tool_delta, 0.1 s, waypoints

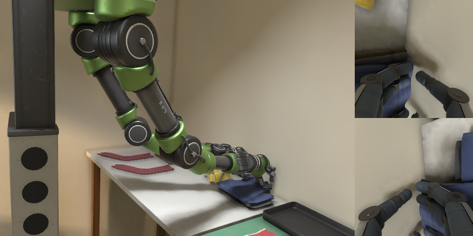R 428 512 1284, 55 72 42, -63 69 -36, 5, tips 0 -12 145, 12 11 147, -12 11 147. L 368 514 1371, 62 72 33, 59 -70 41, 6, tips 0 12 145, 12 -11 146, -12 -11 147. Base. Camera 1376, 1 20 98, 100 -6 0

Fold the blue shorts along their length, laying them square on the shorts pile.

R500512514500500500501t500500499i500501500m500500500 L501489511500500500501t500500500i500500501m500499500 B500500500
